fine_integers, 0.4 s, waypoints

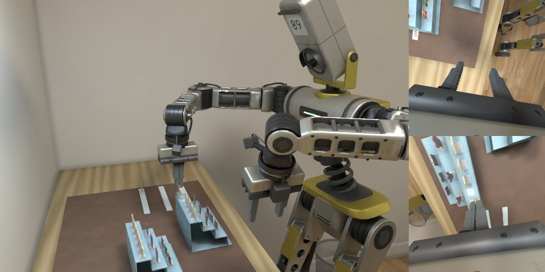R 498 -126 153, 1 0 -100, 99 -16 0, 0. L 444 243 220, -9 -33 -94, -98 18 3, 52. Base. Camera 856 816 605, -41 -86 -29, -90 43 -2
49834,-12636,15304,-23890,-20400,-110,28,44416,24272,22048,18234,-21776,2881,5226,0,0,0

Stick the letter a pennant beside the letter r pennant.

48947,-10763,15522,-23840,-20499,-122,9,44439,24278,22080,18246,-21788,2829,5226,-58,6,-2
